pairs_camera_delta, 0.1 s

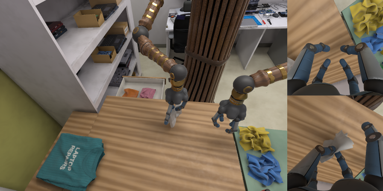R 197 78 902, 11 66 74, 83 35 -43, 0, tips 0 -11 179, 116 0 177, 0 9 180, -121 0 176. L 462 165 824, 7 76 65, 100 -7 -3, 55, tips 0 37 179, 37 0 179, 0 -37 179, -37 0 179. Base. Camera 1699, -11 -66 -74

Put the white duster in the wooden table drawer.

R: position x=-13 y=-14 z=+13 rotation rx=+0.4 ry=+1.5 rz=+1.3 thumb thumb_x=+0 thumb_y=+29 thumb_z=-20 index index_x=+0 index_y=+0 index_z=+0 middle middle_x=+0 middle_y=-42 middle_z=-35 ring ring_x=+0 ring_y=+0 ring_z=+0 | L: position x=+0 y=+0 z=+0 grip=+1 index index_x=+0 index_y=+0 index_z=+0 middle middle_x=+0 middle_y=+0 middle_z=+0 ring ring_x=+0 ring_y=+0 ring_z=+0 | base forward=+0 left=+0 turn_left=+0.0
